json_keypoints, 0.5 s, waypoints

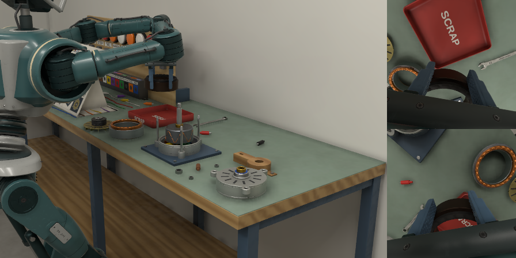R 480 -51 1032, -2 -4 -100, -83 55 0, 57. L 555 58 1034, 3 2 -100, 81 -58 1, 57. Base. Camera -471 -1560 1412, 56 77 -29, 81 -59 0
{"right": {"points": [482.8, -47.1, 1151.9, 511.8, -72.6, 1032.0, 447.9, -30.2, 1032.0]}, "left": {"points": [552.2, 55.9, 1153.7, 586.6, 36.2, 1034.1, 524.2, 80.7, 1033.4]}, "base": [0.0, 0.0, 0.000]}

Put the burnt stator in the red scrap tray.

{"right": {"points": [528.2, 47.7, 1099.2, 559.9, 25.8, 979.4, 497.6, 68.9, 979.0]}, "left": {"points": [586.2, 133.5, 1100.5, 617.8, 110.3, 980.9, 556.6, 154.9, 980.1]}}
